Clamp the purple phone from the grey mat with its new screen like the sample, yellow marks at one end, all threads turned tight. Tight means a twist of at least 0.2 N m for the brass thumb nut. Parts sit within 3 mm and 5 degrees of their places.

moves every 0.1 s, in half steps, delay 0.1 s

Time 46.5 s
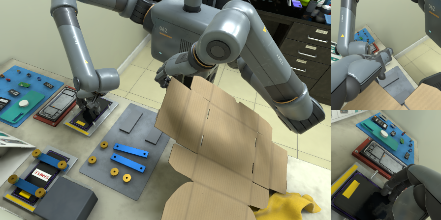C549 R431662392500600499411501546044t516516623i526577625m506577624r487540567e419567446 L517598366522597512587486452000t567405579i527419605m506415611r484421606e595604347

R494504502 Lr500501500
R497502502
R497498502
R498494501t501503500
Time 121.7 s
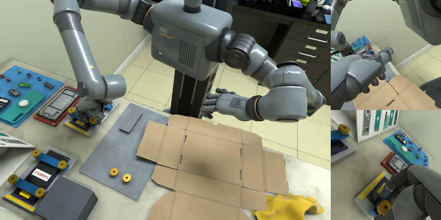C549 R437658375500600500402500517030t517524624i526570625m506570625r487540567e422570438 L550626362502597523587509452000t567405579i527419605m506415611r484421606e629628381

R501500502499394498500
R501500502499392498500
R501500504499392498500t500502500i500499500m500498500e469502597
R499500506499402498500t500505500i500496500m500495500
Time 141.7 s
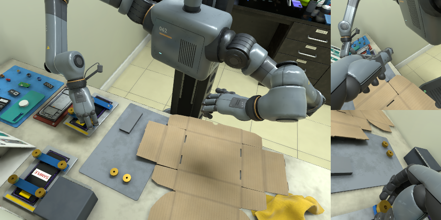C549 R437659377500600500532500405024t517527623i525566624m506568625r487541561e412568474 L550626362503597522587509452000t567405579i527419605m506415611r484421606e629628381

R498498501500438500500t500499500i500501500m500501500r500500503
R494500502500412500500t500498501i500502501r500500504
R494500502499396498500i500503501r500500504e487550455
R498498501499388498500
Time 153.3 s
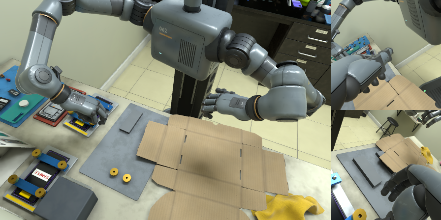C549 R441649368500600500599500512042t516518623i526576624m506576625r487540567e413583445 L550626362503597522587509452000t567405579i527419605m506415611r484421606e629628381

R524500462500400500500
R524502462500400500500
R523502461498402501500
R523502461498402501500
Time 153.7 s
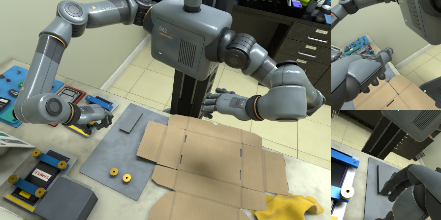C549 R446649360501600500571499571042t516517623i526576624m506576625r487540567e425587427 L550626362503597522587509452000t567405579i527419605m506415611r484421606e629628381

R523500461500400503500
R522502462500400503500e597494444
R523500461498400501500e586482462
R520500460498402501500e569480476
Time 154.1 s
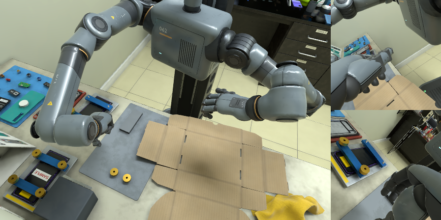C549 R452649351501600500494500600042t517517623i526576624m506576625r487540567e450588409 L550626362503597522587509452000t567405579i527419605m506415611r484421606e629628381

R519500459497400502500
R519500459497400502500
R519500459498400501500
R520502456497400500500
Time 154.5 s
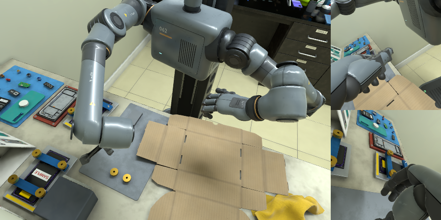C549 R456649343500600500434500575042t517517623i526576624m506576625r487540567e458583408 L550626362503597522587509452000t567405579i527419605m506415611r484421606e629628381

R520500456497400500500
R520502456499400498500
R519512459499406498500
R517524463497416500500e485476513
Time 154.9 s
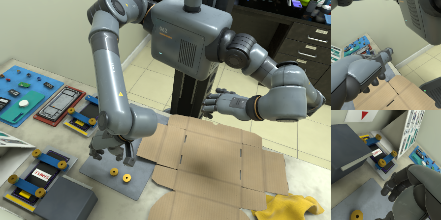C549 R462650332500600501400500501042t517517623i526576624m506576625r487540567e458573411 L550626362502597522587509452000t567405579i527419605m506415611r484421606e629628381

R511532475497444500500
R503532488497474500500
R500522497499492498500
R500508500
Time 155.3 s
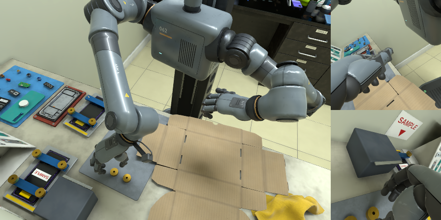C549 R463656328500600500403500474042t517517623i526576624m506576625r487540567e457573411 L550626362502597522587509452000t567405579i527419605m506415611r484421606e629628381

hold
hold
R498508501
R497520500t500503500i500498500m500497500
R499534498t500505500i500496500m500495500
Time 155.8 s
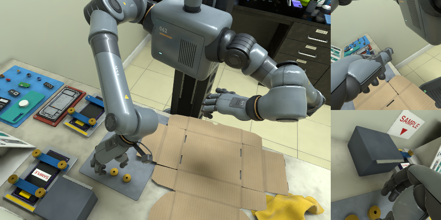C549 R463657328500600500403500474042t517517623i526576624m506576625r487540567e457573411 L550626362502597522587509452000t567405579i527419605m506415611r484421606e629628381

R500540500m500495500
R500536500t500503500i500496500
R498524501t501508499i500497500m500496499r500500499
Rt500501500i500499500m500499500r500500501
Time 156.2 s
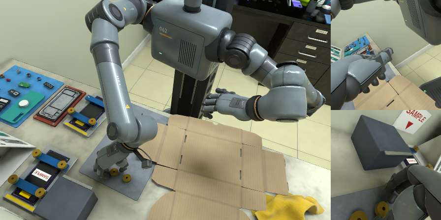C549 R463665328500600500403500474032t517522623i526571624m506571624r487540567e457578409 L550626362502597522587509452000t567405579i527419605m506415611r484421606e629628381

R500502500t500505499i500498500m500497499r500500499
Rt500497501i500500501m500501501r500500501
hold
Ri500501500
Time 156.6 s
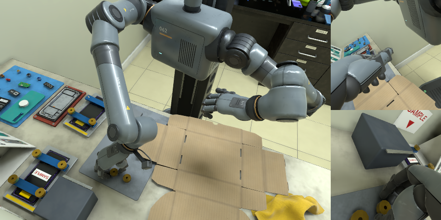C549 R463666328500600500403500474029t517525623i526570625m506569624r487540567e457579409 L550626362502597522587509452000t567405579i527419605m506415611r484421606e629628381

R501500502t500499500m500501500
Rt500504500i500495500m500497500
R500498500t500506500m500494500
R500498500t500506500i500495500
Rt500505500i499494500m500494500
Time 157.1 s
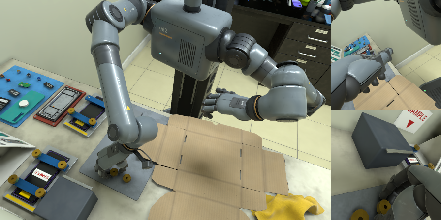C549 R463666328500600500403500474025t517526624i525567625m506567625r487540567e457579409 L550626362502597522587509452000t567405579i527419605m506415611r484421606e629628381

Rt500500499i499494500m500499500
Rt500505498i500497499m500497498r500500499
Rt501516495i500494497m500493496r500500497
Rt502522494i499493497m500491496
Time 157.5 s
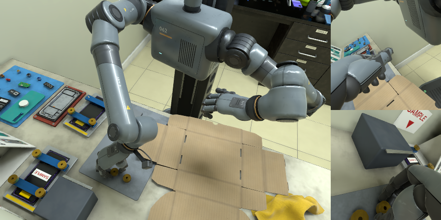C549 R463665328500600500403500474021t517526624i525563625m506564625r487540567e457579409 L550626362502597522587509452000t567405579i527419605m506415611r484421606e629628381

R500498500t502520494i499492497m500492497r500500497
R500484500r500500497
R500466500i499491497m500491497r500500497
R500444500i499490497r500500497
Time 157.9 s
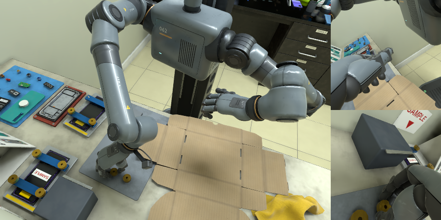C549 R463664328500600500403500474018t517530623i525564624m506564624r487541563e457578409 L550626362502597522587509452000t567405579i527419605m506415611r484421606e629628381

R498428507500498500500t502519494r500500497
R484430532500490500500m500490496
R470444561500482500500t502521494i499489497m500489496r500501497
R459468582500474500500t502523492i499488496m500488495
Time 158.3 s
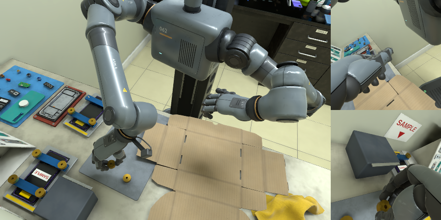C549 R462651331500600500404500471018t517530623i525564624m506564625r487541559e454568414 L550626361502597523587509452000t567405579i527419605m506415611r484421606e629628381

R452488594500470500500t502524492i499487496e434438583
R453498599502470499500r500501499
R453500599502470499500t503524491
R453502599502470499500
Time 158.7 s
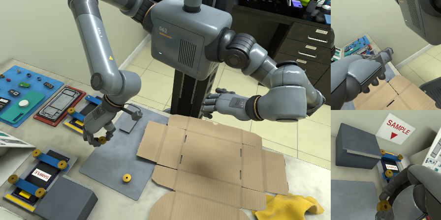C549 R452647351500600499413500451017t517530623i525564624m506564625r487542557e439555432 L550626362502597523587509452000t567405579i527419605m506415611r484421606e629628381

R453500599502470499500
R453500599502470499500e449490617
R453500599500470500500e452504627
R456500599501470502500e440540645
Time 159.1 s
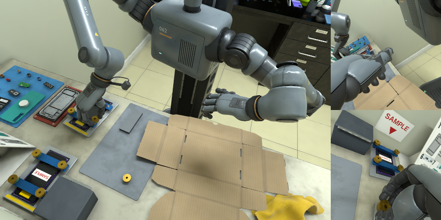C549 R442647372501600499426500432017t517531623i525564625m506564625r486542557e426551456 L550626362502597523587509452000t567405579i527419605m506415611r484421606e629628381

R456500599502470499500e441576663
R450500598502470499500e461596677
R451502595502470499500e493600674
R460518584500474500500e516592644
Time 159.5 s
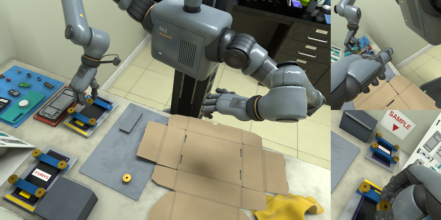C549 R432647394501600499444500417017t517531623i525564625m506564625r486542557e415565492 L550626362502597523587509452000t567405579i527419605m506415611r484421606e629628381

R468534568500478500500
R480538540503488500500
R492534513
R498520501
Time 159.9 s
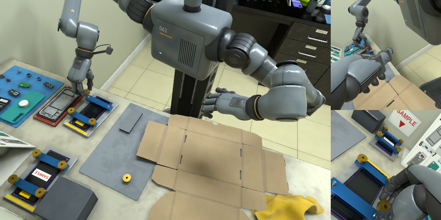C549 R425653409501600499458500409017t517531623i525564625m506564625r486542557e419580515 L550626362502597522587509452000t567405579i527419605m506415611r484421606e629628381

hold
hold
hold
R500502503498500501500
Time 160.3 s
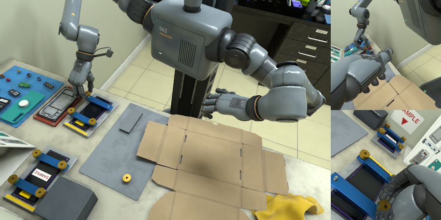C549 R425656409501600500458501409017t517531623i525564625m506564625r486542557e419580514 L550626362502597522587509452000t567405579i527419605m506415611r484421606e629628381

R500506503
R502508503t501523492
R501508502
R500508500
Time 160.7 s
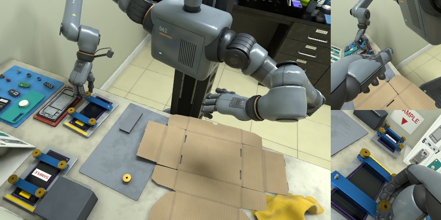C549 R425657409500600500458500409017t517531623i525564625m506564625r486542557e419580515 L550626362502597522587509452000t567405579i527419605m506415611r484421606e629628381

R500508500
R500504500
hold
hold
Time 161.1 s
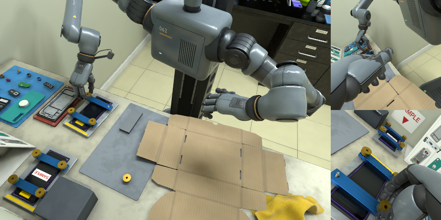C549 R425658409500600500458500409017t516530623i525564625m506564624r486542557e419580514 L550626362502597522587509452000t567405579i527419605m506415611r484421606e629628381

R500502500503534500500
R499502498503568500500t502521492i499488496m500489495
R499502498500584500500t502520493
R497500500500596500500i499489497m500490496
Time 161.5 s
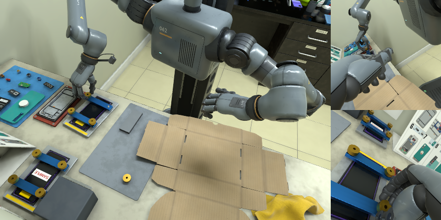C549 R425658409500600500431500427017t516530623i525564624m506564624r486542557e416577508 L550626362502597522587509452000t567405579i527419605m506415611r484421606e629628381

R497500500501606502500
R497502500502608503500e488470358
R497500500501608502500
R497500500501608502500
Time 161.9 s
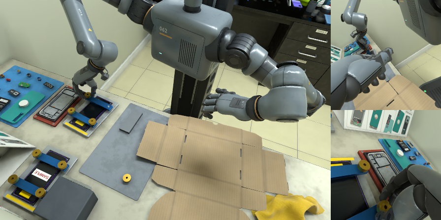C549 R425658409500600500400500497017t516530623i525564625m506563624r486542557e411569481 L550626362502597522587509452000t567405579i527419605m506415611r484421606e629628381

R497502502501608502500e503510416
R497502502501608502500
R497500502500608500500t503520494
R498502504500608500500e497524475
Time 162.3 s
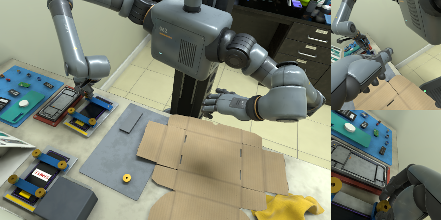C549 R424658409499600500438500579018t516530623i525564625m506564624r486542557e411573461 L550626361502597522587509452000t567405579i527419605m506415611r484421606e629628381

R498502504500608500500
R498502504500606500500
R498502504500606500500
R498502504500608500500e488516528
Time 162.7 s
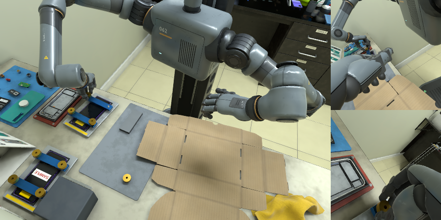C549 R424658409500600500505500600018t517529623i525563625m506563624r486542557e410577460 L550626362502597522587509452000t567405579i527419605m506415611r484421606e629628381

R499502506500608500500
R501502504498608501500
R501502504498608501500
R501502504500608500500
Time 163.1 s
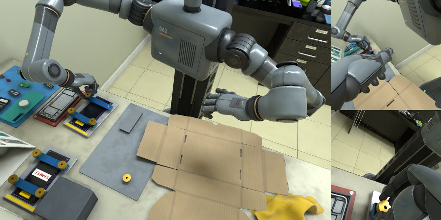C549 R424658410499600501577500564018t517529624i525563625m506563624r486542557e408580468 L550626362502597522587509452000t567405579i527419605m506415611r484421606e629628381

R500502503500608500500e503498585
R501502502498608501500
R502502503498608501500
R501502502498608501500
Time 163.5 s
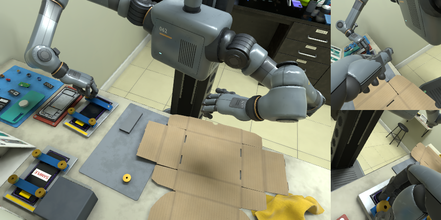C549 R424659410500600501597500477017t517529623i525563625m506563624r486542557e409581491 L550626362502597522587509452000t567405579i527419605m506415611r484421606e629628381

R503502500500608500500t501513497i500494498m500495498
R503502500500608503500t500502500i500499500m500499500
R503500500498590501500t500499500i500501500m500501500
R502500499497550500500t501499500i500501500m500501500
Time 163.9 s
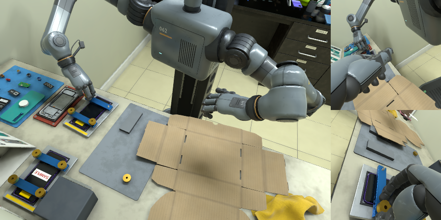C549 R425658410500600501560501420020t516528624i525564625m506564625r486542557e414581506 L550626362502597522587509452000t567405579i527419605m506415611r484421606e629628381

Rt501498500i500502500m500501500
Rt501498500i500503500m500502500
Rt500497500i500505500m500504500r500499503
Rr500499505
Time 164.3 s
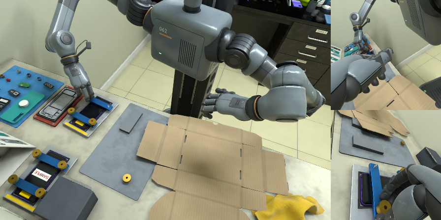C549 R425659410501600500548500413025t517525624i525567625m506566625r487542557e416581511 L550626362503597522587509452000t567405579i527419605m506415611r484421606e629628381

R500500503500488500500i500502500r500499505
R497500502501450502500r500499506
R496498501498412501500r500499505e471492437
R497500500499394498500t500501500
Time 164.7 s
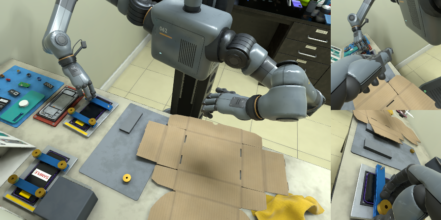C549 R425658410500600500576500435030t517523624i526570625m506569625r487540565e413581504 L550626362502597522587509452000t567405579i527419605m506415611r484421606e629628381

R499500498500392500500r500500502
R499500498500392500500
R497500500500392500500
R497500500500392500500e491498407
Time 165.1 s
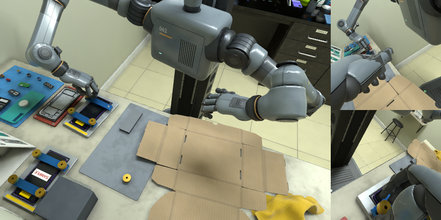C549 R424658410500600500599500512029t517524624i526570625m506569625r487540567e407581484 L550626362502597522587509452000t567405579i527419605m506415611r484421606e629628381

R499500498500392500500
R499500498500392500500
R499500498500392503500e509488431
R499500498500392503500
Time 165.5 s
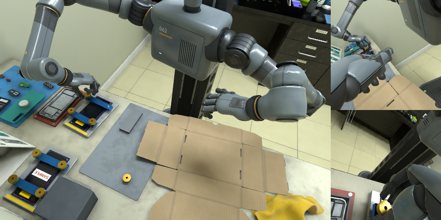C549 R424659410501600500567500574029t517524624i526570625m506569625r487540567e407581470 L550626362502597522587509452000t567405579i527419605m506415611r484421606e629628381

R500500500501392502500
R499500498500392500500e514478468
R500500497498392501500
R502500499498390501500
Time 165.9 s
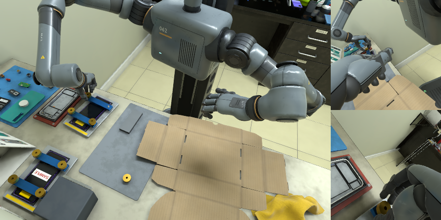C549 R424658409501600500492500600029t517524624i526570625m506569625r487540567e410577460 L550626362503597522587509452000t567405579i527419605m506415611r484421606e629628381

R502500499498392501500
R502498499498392501500e506472525
R502498499500392500500
R502498499500394500500
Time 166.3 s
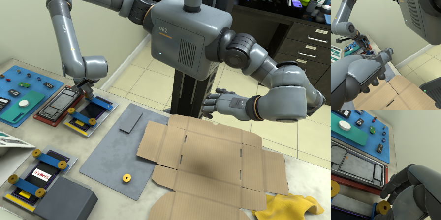C549 R424658409500600500415500552029t517524624i526570625m506569625r487540567e411571465 L550626362502597523587509452000t567405579i527419605m506415611r484421606e629628381

R501500502500394500500e498484578
R501500502499392498500
R503500500499394498500
R502500503499394498500
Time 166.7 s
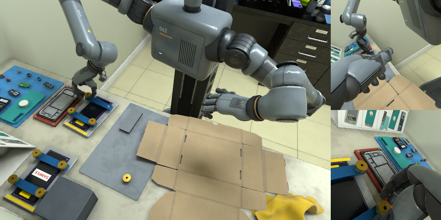C549 R425658409501600500401501484029t517524624i526570625m506569625r487540567e411569479 L550626362502597523587509452000t567405579i527419605m506415611r484421606e629628381

R502500503499394498500t500504500i500496500m500497500
R501500502499404498500t500506500i499494500m500495500
R500500503499416498500t500506500m500495500
R498500501499436498500t500502500i500499500m500499500
